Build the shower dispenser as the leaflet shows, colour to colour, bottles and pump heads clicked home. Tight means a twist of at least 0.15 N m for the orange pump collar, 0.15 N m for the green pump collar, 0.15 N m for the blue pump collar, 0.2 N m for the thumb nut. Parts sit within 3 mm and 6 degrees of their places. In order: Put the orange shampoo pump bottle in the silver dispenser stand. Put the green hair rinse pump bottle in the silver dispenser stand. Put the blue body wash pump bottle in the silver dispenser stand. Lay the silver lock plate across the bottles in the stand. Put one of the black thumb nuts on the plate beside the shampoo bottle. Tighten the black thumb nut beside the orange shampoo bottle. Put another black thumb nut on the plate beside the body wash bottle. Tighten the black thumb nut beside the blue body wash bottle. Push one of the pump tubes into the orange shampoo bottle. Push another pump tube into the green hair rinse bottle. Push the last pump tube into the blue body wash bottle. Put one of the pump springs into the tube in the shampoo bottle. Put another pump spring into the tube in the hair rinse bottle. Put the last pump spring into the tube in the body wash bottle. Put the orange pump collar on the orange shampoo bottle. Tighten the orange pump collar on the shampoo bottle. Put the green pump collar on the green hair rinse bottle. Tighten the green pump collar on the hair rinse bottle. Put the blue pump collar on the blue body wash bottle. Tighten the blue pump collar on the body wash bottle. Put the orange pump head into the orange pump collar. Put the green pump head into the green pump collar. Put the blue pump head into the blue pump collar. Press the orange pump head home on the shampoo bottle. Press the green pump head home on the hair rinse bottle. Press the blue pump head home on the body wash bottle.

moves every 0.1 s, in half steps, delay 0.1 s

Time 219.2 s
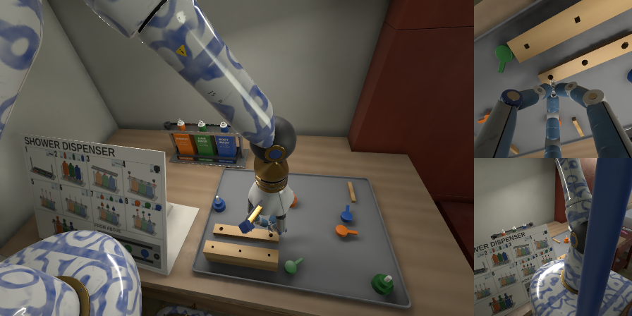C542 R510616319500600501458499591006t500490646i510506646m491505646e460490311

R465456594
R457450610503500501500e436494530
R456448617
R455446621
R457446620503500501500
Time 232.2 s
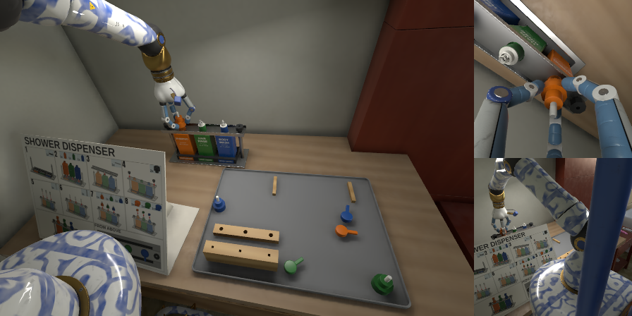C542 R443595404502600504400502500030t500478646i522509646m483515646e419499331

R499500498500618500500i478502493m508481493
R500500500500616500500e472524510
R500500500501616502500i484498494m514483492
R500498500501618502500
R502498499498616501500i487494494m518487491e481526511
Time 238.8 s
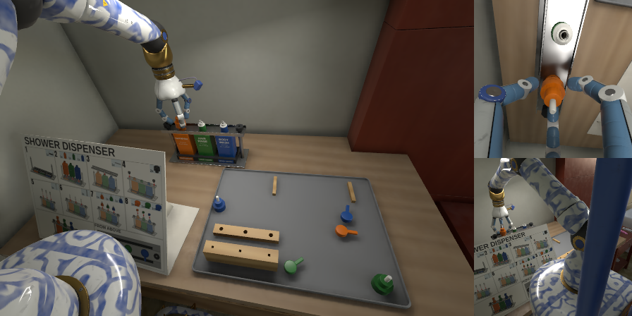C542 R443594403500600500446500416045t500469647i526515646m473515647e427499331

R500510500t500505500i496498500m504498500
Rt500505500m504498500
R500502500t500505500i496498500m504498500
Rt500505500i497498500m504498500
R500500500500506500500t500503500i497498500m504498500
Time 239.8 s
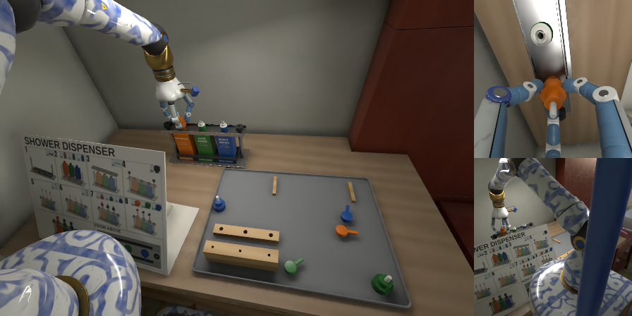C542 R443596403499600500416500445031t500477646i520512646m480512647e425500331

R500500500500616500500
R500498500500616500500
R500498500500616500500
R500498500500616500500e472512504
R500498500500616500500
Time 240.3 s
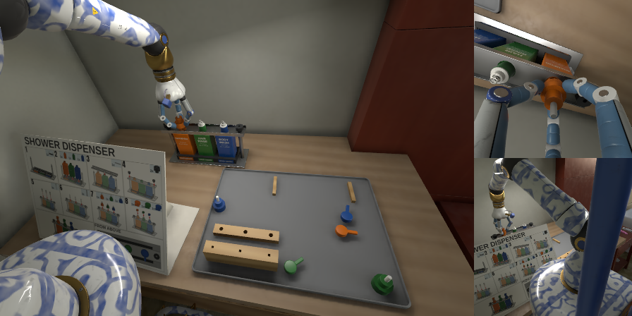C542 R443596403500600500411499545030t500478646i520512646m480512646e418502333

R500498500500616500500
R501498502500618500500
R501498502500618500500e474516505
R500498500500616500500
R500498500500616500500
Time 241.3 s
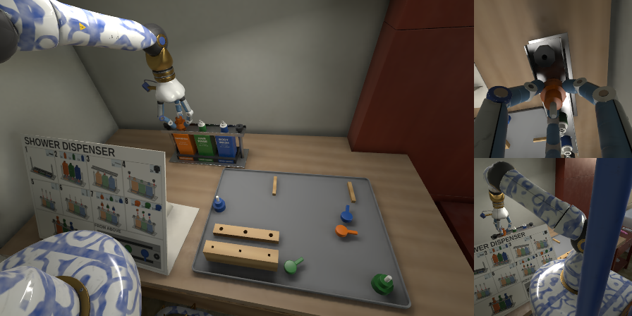C542 R443596403500600500585500552030t500478646i520512646m480512646e406510335

R500498500502616499500
R500498500502616499500
R500496500500616500500
R500498500500618500500e484522504
R500498500500618500500
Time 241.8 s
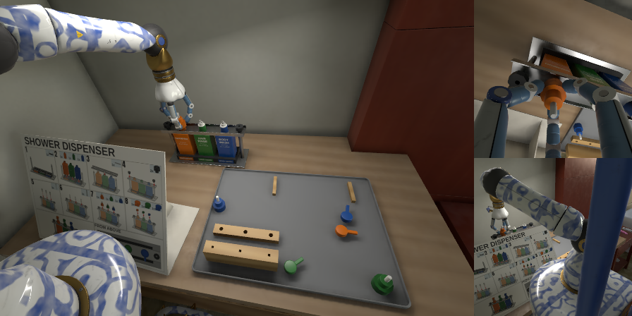C542 R443596403499600500588501452030t500478646i520512646m480512646e401514336

R500496500500616500500
R500498500500616500500e485518501
R499498498502614499500
R499496498500604500500
R500496500500584500500i479489488m519486488
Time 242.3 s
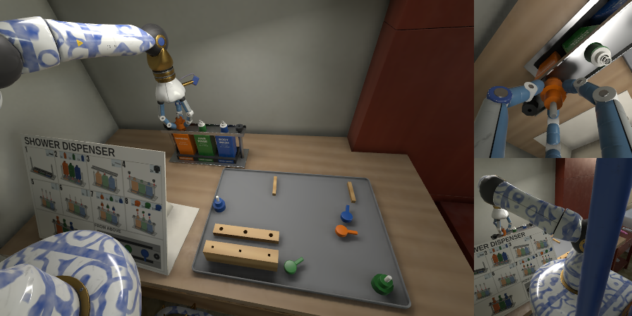C542 R443597403500600500501500400030t500478646i520512646m480512646e398519337

R498498501500550500500e494512502
hold
hold
R498496501500500500500
hold
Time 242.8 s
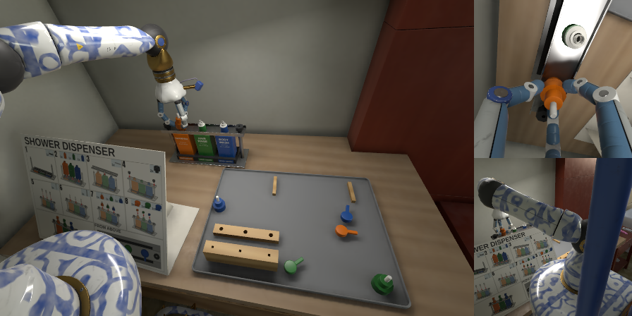C542 R443597403500600500461500408030t500478646i520512646m480511646e397521338

hold
Rt500513495i484491492m515490492
R498498501t500504499i494497498m505496498
R498496501t500499500i501500500m499500500
R498494501500492500500t500499500i501501500m499501500
R500492500500466500500t500499500i501501500m499501500
R501488497500434500500t500498499i501501499m498501499
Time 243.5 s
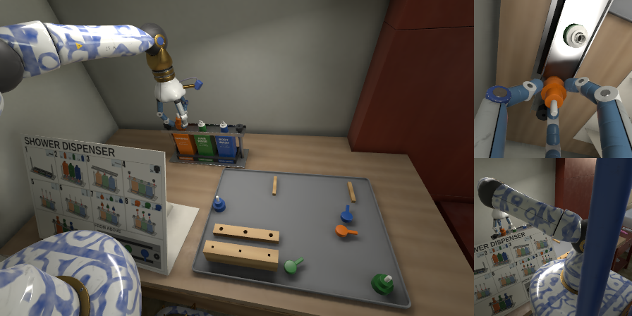C542 R443596404500600500463500407034t500476647i522513647m479512647e397521338

R501492497500408500500t500494500i504502500m495503500
R500496500500392500500e508486497
R500500500500384500500i503501500
R500500500499382498500
R502498499500384500500
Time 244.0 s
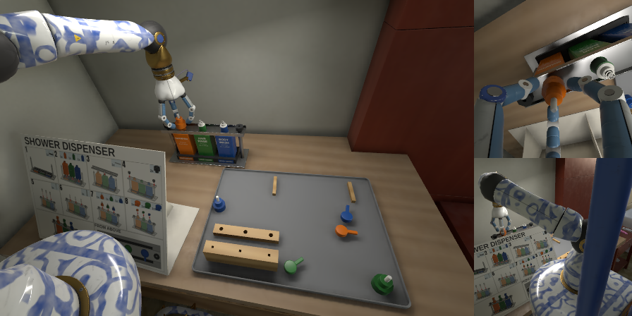C542 R443595403499600500552501415044t500470647i526515647m474515646e399517337

R502498499500384500500e514484497
R502500499500384500500
R500500500500382500500
R500498500500384500500
R500500500500384500500e514486497
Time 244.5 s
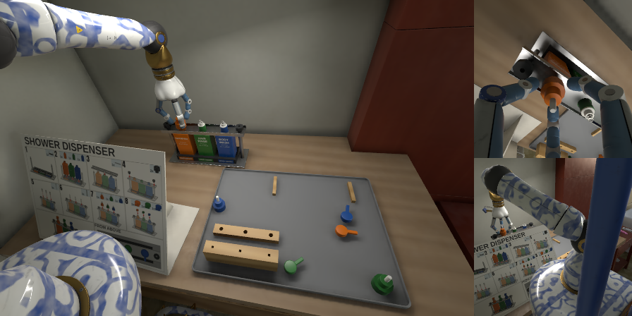C542 R443595403499600500600501504045t500470647i526515646m474515646e403512336

R500500500500384500500
R502500499500384500500
R502498499500384500500
R500498500500384500500
R498500501500382500500e518488496
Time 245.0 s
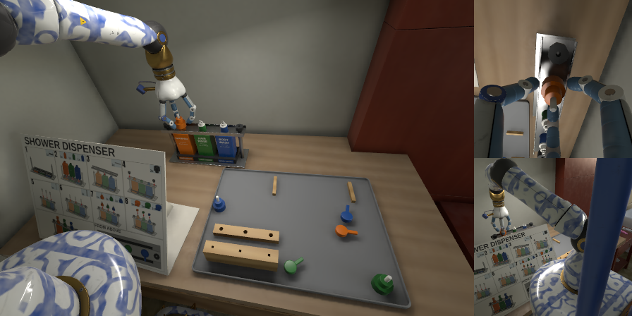C542 R443595403499600500546500589045t500470647i526515646m474515646e408507334

R500500500499384498500
R502500499499384498500
R502498499500384500500
R500500500500384500500
R498500501500384500500e520490497
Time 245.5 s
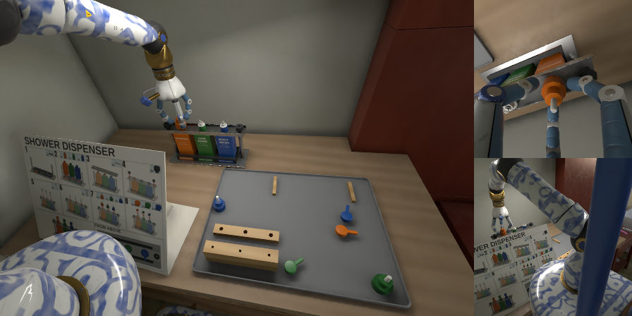C542 R443595403500600500454500589045t500470647i526515646m474515646e414503333

R500498500500384500500
R500500500500382500500
R500500500500382500500
R500500500500384500500e522494496
R499498498500384500500
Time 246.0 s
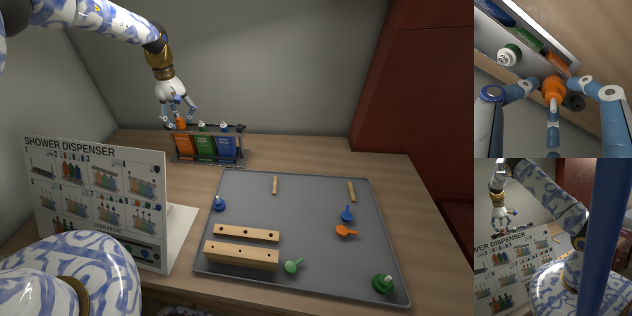C542 R443595404499600501400499493045t500470647i526515646m474515646e421501332

R499500498500386500500
R500500500500398500500
R500500500500416500500
R500498500500450500500
hold
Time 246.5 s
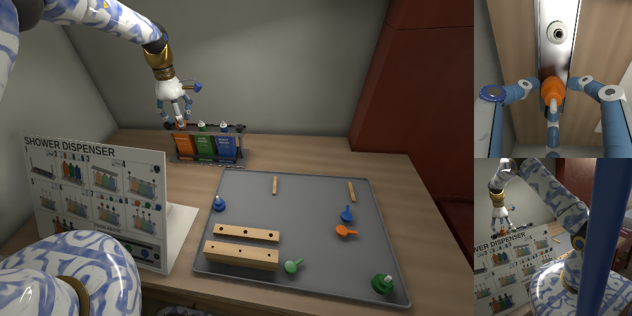C542 R443595403499600500443500418045t500470647i526515646m474515646e427500331

hold
hold
R500506500t500506500i496498500m504498500
R500510500
R500508500t500506500i496498500m504497500
Rt500506500i496498500m504497500
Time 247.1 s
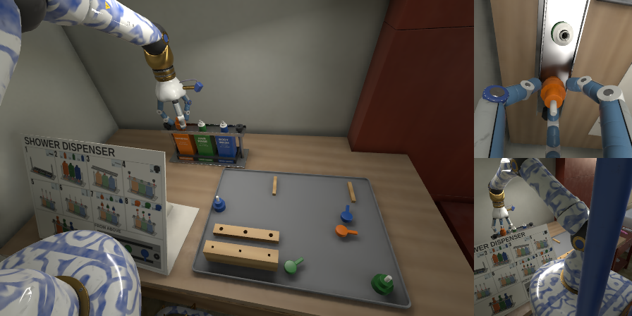C542 R443595404499600500446500416040t500473647i525514646m475514647e428500331

R499500498t500506500i496498500m504497500
R499500498500504500500t500500499i496498500m501500500
R499500498500532500500t500505497i495497498m505497497
R500502500500566500500t500513494i488493494m514492493e478504504
R500500500500596500500t500519492i480489489m521488489
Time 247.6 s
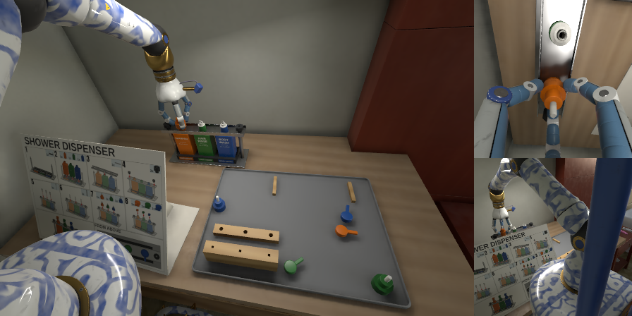C542 R443596403499600500438500421032t500476647i521512647m479512647e427500331

R500500500500612500500t500519492i480489489m521488489
R500500500500618500500i479489489
R500498500500618500500
R500498500500620500500m519487489e468510506
R500498500500620500500
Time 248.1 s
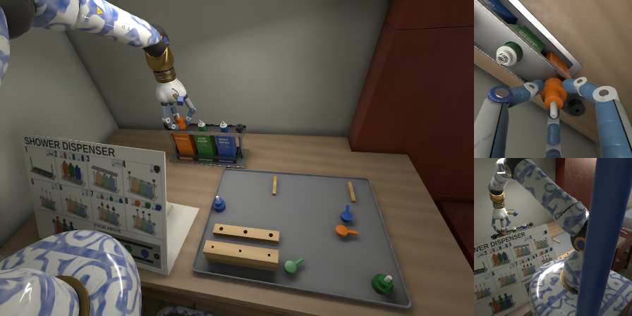C542 R443597403499600500400499507029t500479646i521511646m481512646e421501332

R498496501500620500500
R500496500500618500500
R500494500500618500500e472514504
R500494500500620500500
R501494502500620500500
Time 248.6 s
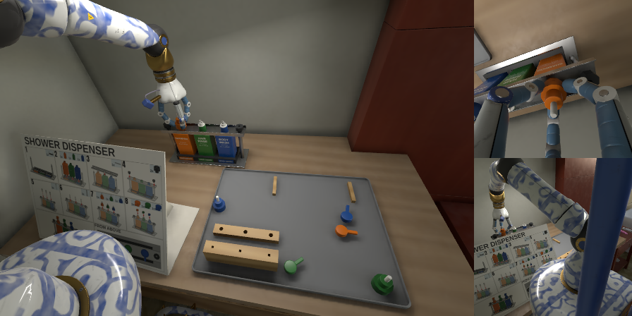C542 R443597403499600500460500591029t500478647i521511646m481512646e413504334

R501494502502620499500
R501494502502620499500m518487490
R500494500500618500500e476516505
R500494500500618500500
R502496499500620500500
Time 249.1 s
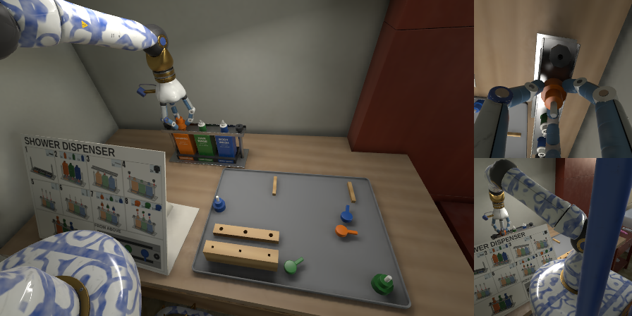C542 R443597403499600500553500585029t500478647i520511646m480511646e407509335

R501498497502620499500e480516503
R501498497500620500500
R501498497500620500500
R501498497500618500500e480522503
R501498497500606500500
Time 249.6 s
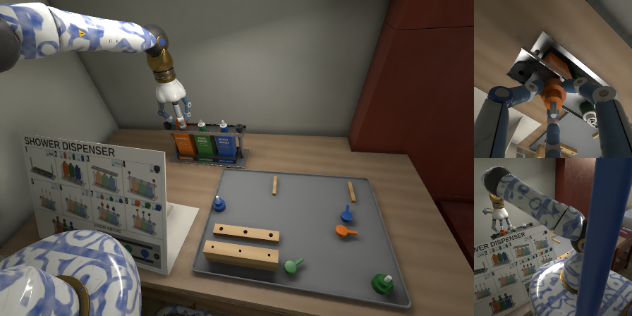C542 R443597404499600500598501482029t500478647i520511646m480511646e403513336

R501498497500586500500
R501498497500550500500
hold
R501496497500504500500
hold
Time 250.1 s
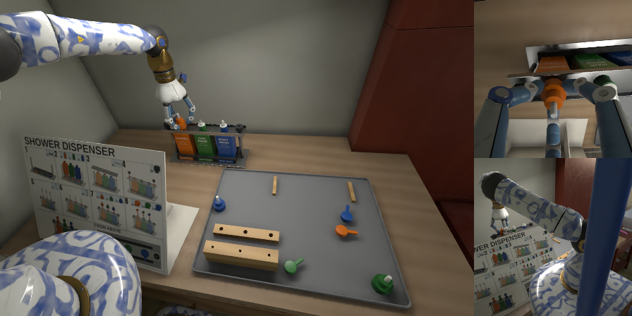C542 R443597404499600500570501428029t500478647i520511646m480511646e400516337

Rm518486489
hold
R501498497500512500500
R501496497500526500500
R499496498500534500500
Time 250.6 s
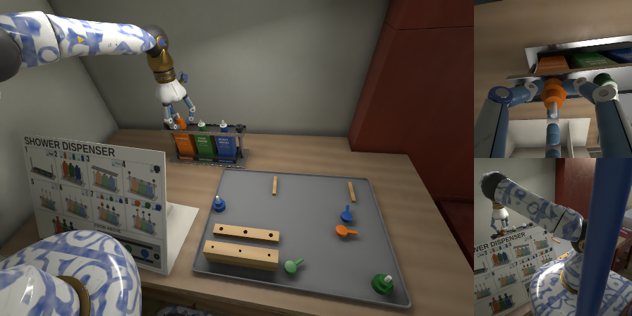C542 R443597404499600501565501424029t500478647i520511646m481511646e400516337

R499496498500532500500
R501496497500520500500i478491488m517486490
hold
Ri477492488m515485490
hold
R502496499500504500500
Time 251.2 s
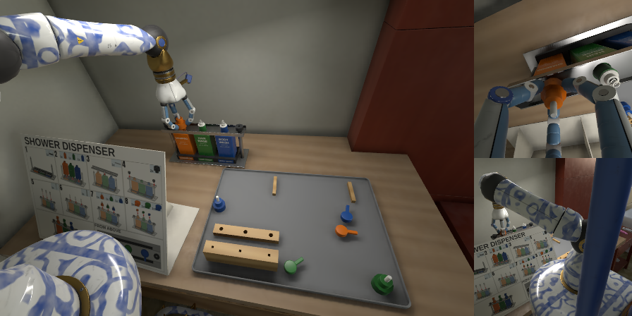C542 R443597404499600500550501414029t500478647i521510646m481512646e400517337

R500496500500520500500
R499496498500536500500i477493488m515484490e492508501
R501496497500528500500
R501496497500512500500
Ri476495489m514481490
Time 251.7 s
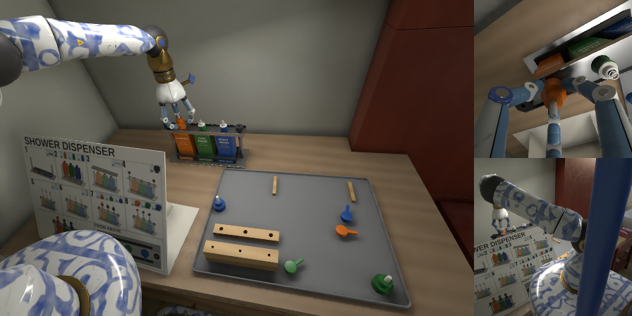C542 R443597404499600500536500407029t500478647i521509646m482513646e399518337

hold
R499496498500500500500
R499494498500490500500
R499494498500480500500t501519491i475496489m513480490
R499492498502482499500
R499492498502490499500
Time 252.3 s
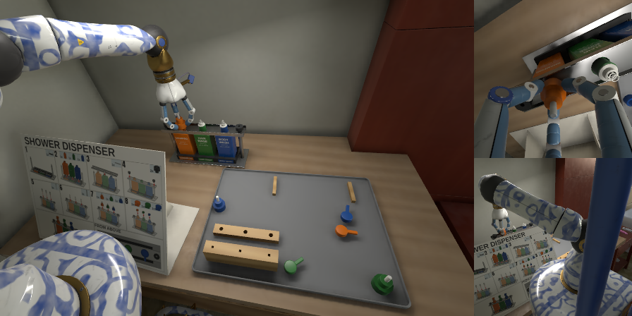C542 R443597404499600500542500409029t500478647i521510646m481511646e399518337

R499492498500496500500
hold
hold
hold
R499492498t500510496i488497495m508492496
R499490498t500501500i499500500m501500500
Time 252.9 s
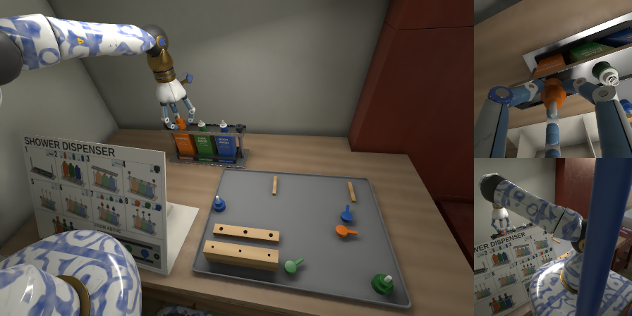C542 R443597404500600500547500412029t500478647i520511646m480510646e399518337

Rt500499500i501500500m499500500
R499488498t500499500i501501500m498500500
R501476497t500498499i501501499
R501458497t500498499i502501499m497501499
R506442493t500491499i507504500m493505500
